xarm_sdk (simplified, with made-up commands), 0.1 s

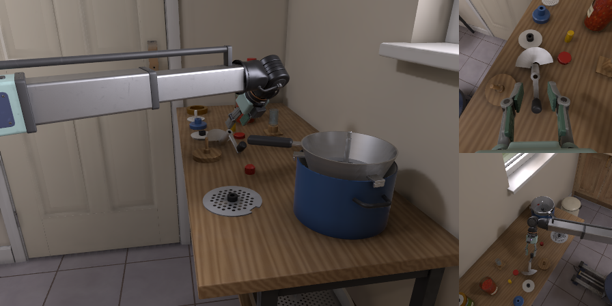R 804 432 103, -28 62 -74, 91 42 0, 43. Base. Camera 607 -579 418, 16 91 -38, 99 -17 0
arm.set_servo_cartesian([804.2, 432.3, 102.8, 180.0, -42.6, 114.6])
arm.set_gripper_position(381)
base.move(0.0, 0.0, 0.0)

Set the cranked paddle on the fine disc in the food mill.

arm.set_servo_cartesian([798.2, 445.3, 86.9, 180.0, -42.6, 115.1])
base.move(-0.1, 0.0, 0.0)
